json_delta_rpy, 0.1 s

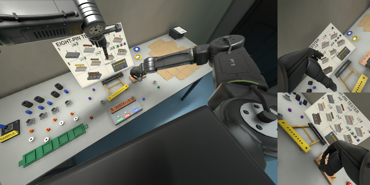R 527 -183 885, 3 0 -100, 89 45 3, 0, tips 15 31 90, 16 44 92, 6 37 55, -8 35 49, -18 34 45. L 566 -47 1120, 0 0 -100, -100 0 0, 81, tips 13 10 103, 18 -89 104, 3 -90 105, -11 -90 102, -24 -88 86. Base. Camera 116 -29 1434, 47 -21 -86, -40 -92 0

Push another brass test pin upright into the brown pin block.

{"right": {"position": {"x": -17.4, "y": 16.7, "z": 1.5}, "rotation": {"roll": 0.3, "pitch": -0.3, "yaw": -1.0}, "ring": {"ring_x": 0.1, "ring_y": 0.7, "ring_z": -1.3}}, "left": {"position": {"x": 0.2, "y": 0.3, "z": -0.1}}}
